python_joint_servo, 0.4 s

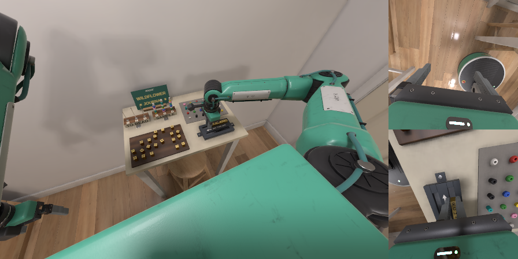R joints 77 60 -91 121 -102 84 -24, 476 -275 34, 0 -1 -100, 100 -7 0, 13. L joints 116 -14 134 135 97 47 67, 344 420 33, 0 0 -100, 0 -100 0, 110. Torso joints 559. Base. Head -24 53. Camera 122 -32 561, 54 -25 -80, -41 -91 0
right.servo_j([1.347, 1.046, -1.580, 2.112, -1.778, 1.463, -0.419])
right.gripper.move(0.013)
left.servo_j([2.022, -0.246, 2.334, 2.352, 1.688, 0.817, 1.162])
left.gripper.move(0.110)
torso.move(0.559)
base.move(0.000, 0.000, 0.000)
head.move(-0.425, 0.926)

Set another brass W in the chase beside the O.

right.servo_j([1.347, 1.045, -1.580, 2.110, -1.777, 1.463, -0.419])
right.gripper.move(0.028)
